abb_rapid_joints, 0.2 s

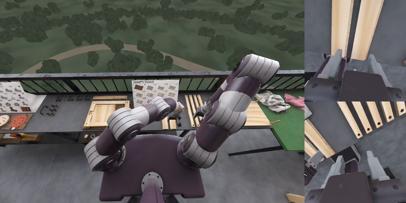R joints 35 40 2 133 4 5 -20, 303 -360 195, 1 0 -100, -33 -94 -1, 53. L joints -54 51 49 44 -1 37 54, 334 -183 87, 0 2 -100, -1 -100 -2, 60. Torso joints 826. Base. Camera 11 -6 908, 53 -1 -85, -3 -100 0
T_ROB_R: MoveAbsJ [35.3,40.3,1.6,133.0,4.2,4.7,-20.0], vmax, fine, tool0;
T_ROB_R: g_MoveTo 53.2;
T_ROB_L: MoveAbsJ [-54.0,50.9,48.6,44.5,-1.3,36.5,54.2], vmax, fine, tool0;
T_ROB_L: g_MoveTo 60.1;
Set_torso [826.3];
Set_base [0.0,0.0,0.0];

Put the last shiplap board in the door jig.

T_ROB_R: MoveAbsJ [35.2,40.3,1.6,133.0,4.3,4.7,-20.1], vmax, fine, tool0;
T_ROB_L: MoveAbsJ [-55.2,53.2,46.6,42.6,-0.5,37.7,54.8], vmax, fine, tool0;
Set_base [0.1,0.0,0.0];
